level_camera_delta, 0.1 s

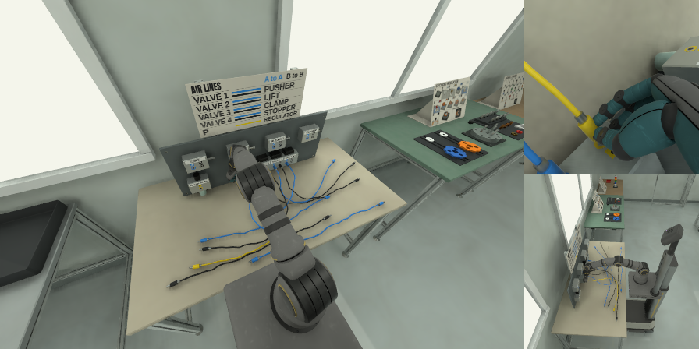R -127 674 626, 29 82 49, -83 47 -31, 0, tips 15 35 102, 23 47 105, 4 36 99. Base. Camera 759, 0 72 70, 100 0 0

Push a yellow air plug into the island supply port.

R502505500500500500500t499509497i495491497m500504503 B500500500
